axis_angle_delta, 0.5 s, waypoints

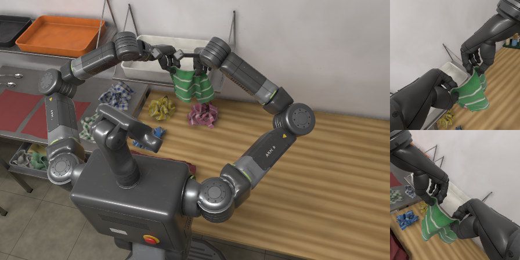R 469 -53 511, 4 23 -97, 93 34 12, 0, tips 17 45 122, 20 60 126, 4 59 125, -13 54 122, -28 56 109. L 468 34 510, 4 -24 -97, -93 34 -12, 0, tips 15 -46 121, 21 -59 125, 4 -57 124, -12 -55 122, -28 -56 109. Base. Camera -371 -346 1293, 58 23 -78, 25 -96 -10

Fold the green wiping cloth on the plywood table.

right position: -0.4 -0.7 0.2; rotation: 0.40 -0.54 -0.74 0.8; thumb: 0.0 1.3 -0.5; index: 0.0 -1.3 -0.5; middle: 0.0 -0.4 -0.2; ring: 0.0 0.1 -0.1; little: 0.0 0.0 0.0
left position: -0.6 -0.8 0.2; rotation: 0.98 0.18 -0.08 0.5; thumb: 0.2 -1.1 -0.5; index: 0.0 1.0 -0.4; middle: 0.1 0.2 -0.1; ring: 0.0 0.0 0.0
base: 2.3 3.6 0.3
